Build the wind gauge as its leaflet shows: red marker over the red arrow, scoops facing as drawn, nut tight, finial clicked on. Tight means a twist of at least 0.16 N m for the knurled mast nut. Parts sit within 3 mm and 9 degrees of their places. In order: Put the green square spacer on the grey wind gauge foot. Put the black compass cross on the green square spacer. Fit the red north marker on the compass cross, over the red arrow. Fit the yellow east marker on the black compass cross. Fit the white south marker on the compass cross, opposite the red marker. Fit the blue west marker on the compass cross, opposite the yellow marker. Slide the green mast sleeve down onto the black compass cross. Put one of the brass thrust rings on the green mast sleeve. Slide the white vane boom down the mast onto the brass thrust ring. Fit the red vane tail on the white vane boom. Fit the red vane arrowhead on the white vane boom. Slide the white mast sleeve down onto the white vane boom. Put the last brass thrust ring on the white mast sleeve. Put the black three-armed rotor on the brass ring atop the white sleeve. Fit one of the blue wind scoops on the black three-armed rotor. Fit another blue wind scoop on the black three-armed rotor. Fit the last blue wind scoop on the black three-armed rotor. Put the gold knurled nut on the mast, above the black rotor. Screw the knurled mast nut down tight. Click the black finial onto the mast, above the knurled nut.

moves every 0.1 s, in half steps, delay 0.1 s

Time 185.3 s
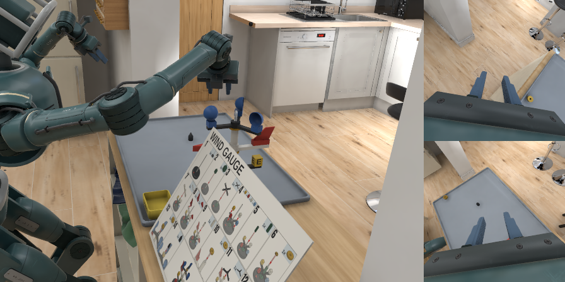C524 R505592547508574567599499490041e454575455 L393599657541574553580499440034e319606656

R428542575500488500500e506502518
R426544576500488500500e506500525
R426542576500488500500e508504531
R428542575500486500500e509506540
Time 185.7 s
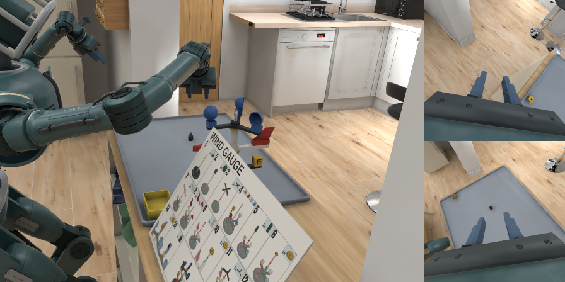C524 R488601563502574568600499499041e456577459 L393600658541574553580499440034e319606656

R428542575501486502500
R428544575500488503500
R428542575500488500500
R426542576500488500500
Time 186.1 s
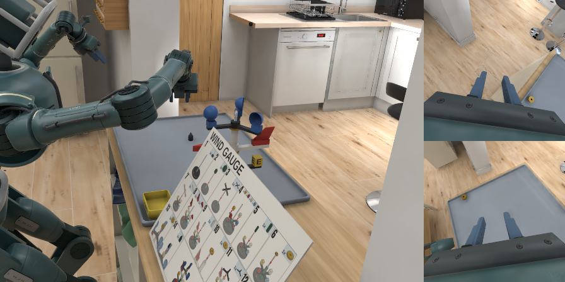C524 R475609578495574567600500507041e458578469 L393600658541574553580499440034e319606656

R428542575500488500500
R428542575500488500500
R428542575500488500500e493506569
R428542575501490502500e490506574
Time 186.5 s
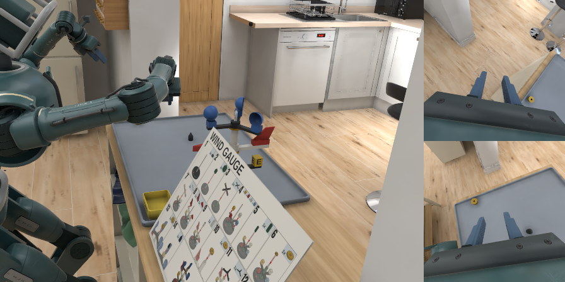C524 R457620597488574566598500517041e458580483 L393600658541574553580499440034e319606656

R430542573501490502500
R430542573500490500500
R433540571500492500500
R438536565500494500500
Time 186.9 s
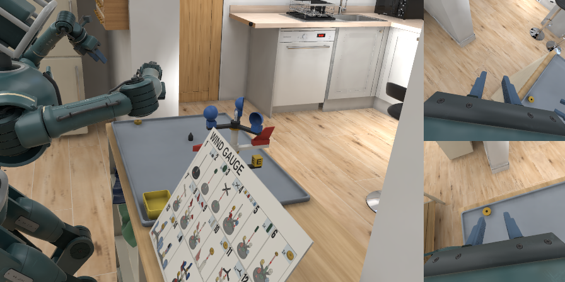C524 R441629613483574565597500525041e455583500 L393600658541574553580499440034e319606656

R455526547
R470516530502498499500
R488508514
hold
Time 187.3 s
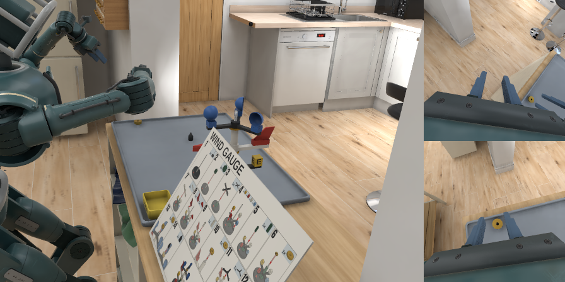C524 R432634622481574565596500528041e450586511 L393600658541574553580499440034e319606656

R500500500
hold
R500502500
R502518499
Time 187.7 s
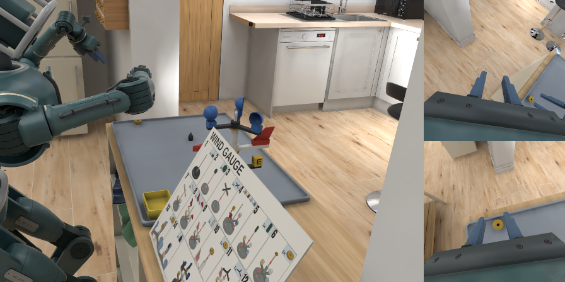C524 R432635622481574565596500527041e450586512 L393600658541574553580499440034e319606656

R500538500
R500548500
R500548500
R500542500500502500500
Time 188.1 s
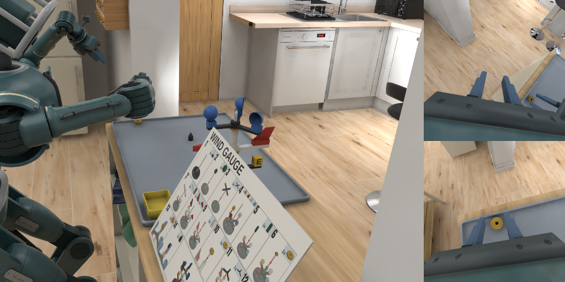C524 R432643622481574565596500527041e451589512 L393600658541574553580499440034e319606656

R500532500
R500516500
hold
hold
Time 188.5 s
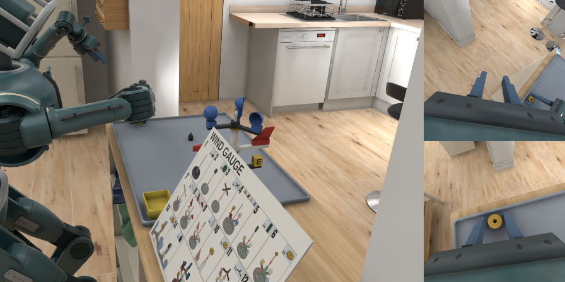C524 R432648622482574565596500527041e451593513 L393600658541574553580499440034e319606656

R497500500500500500460
hold
R500500500
hold
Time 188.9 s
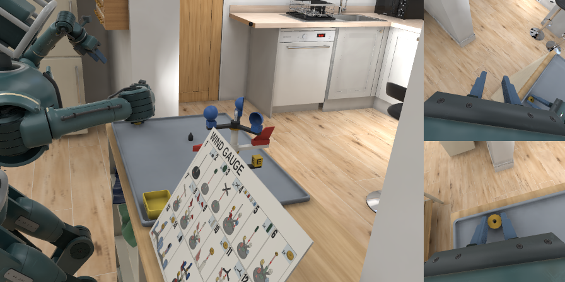C524 R432648622482574565596500527028e451592513 L393600658541574553580499440034e319606656

hold
hold
R503492493
R508478480
R516462461500504500500
